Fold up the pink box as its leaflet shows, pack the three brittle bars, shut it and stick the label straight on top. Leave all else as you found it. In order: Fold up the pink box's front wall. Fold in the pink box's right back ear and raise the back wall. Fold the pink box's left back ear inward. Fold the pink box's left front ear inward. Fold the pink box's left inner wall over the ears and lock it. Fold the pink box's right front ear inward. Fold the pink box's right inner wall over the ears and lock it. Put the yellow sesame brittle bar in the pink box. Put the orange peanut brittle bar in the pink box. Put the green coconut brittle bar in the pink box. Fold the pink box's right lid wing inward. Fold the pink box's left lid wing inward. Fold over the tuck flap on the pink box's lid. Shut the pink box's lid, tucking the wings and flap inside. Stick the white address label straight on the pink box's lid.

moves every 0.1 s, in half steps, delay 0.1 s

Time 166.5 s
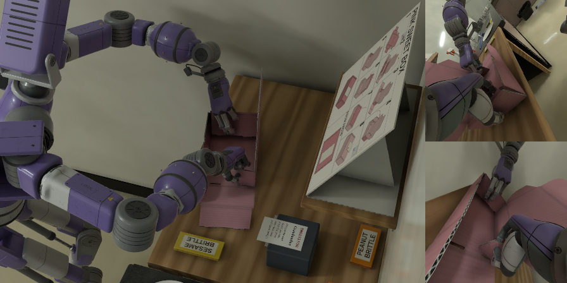C548 R507860548542591499538484591000t515537605i519550609m507546561r490543556e447799462 L500860600542591499501500600038t515471624i524419626m506416625r490460566e417811654

Lt500497500i500501500
L500502503
Lt500501500
Lt501485495i499510499m500509499r500500499
Lt502484494r500500497
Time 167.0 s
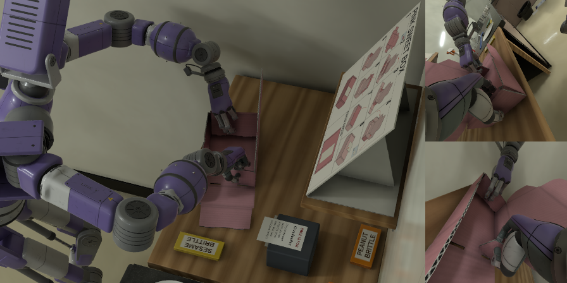C548 R507860548542591499538484591000t515537605i519550609m507546561r490543556e447799462 L500860601542591499501500600037t515469624i524418626m506416625r490460566e417811654

Lt501488496i499509499
Lt501489496i499508499m500504499r500500497
L501500496t501489497i499508499r500499498
Lt501488496m500503500r500499498
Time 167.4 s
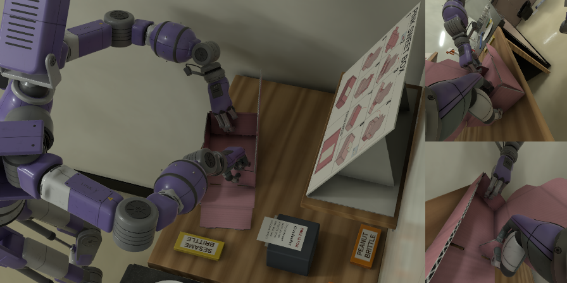C548 R507860548542591499538484591000t515537605i519550609m507546561r490543556e447799462 L500860601542591500501500600022t516462622i523425625m506426624r490459562e417811655

Lt501486495i500507499m500503500
Lt501485495i500508499m500504500r500500499
Lt501485494i500508498m500505499
Lt500485494i499509498m499505498r500500499
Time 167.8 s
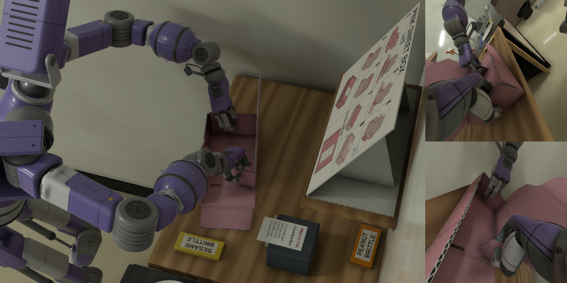C548 R508860548542591498538484591000t515537605i519550609m507546561r490543556e447799462 L500860601542591500501500600016t516459622i524428625m507428624r490459561e417811655

Lt500483493i499509498m499506498
Lt501482493i499509498
Lt501481492i499509498m500505499r500500499
Lt501480492i499510498m500506499
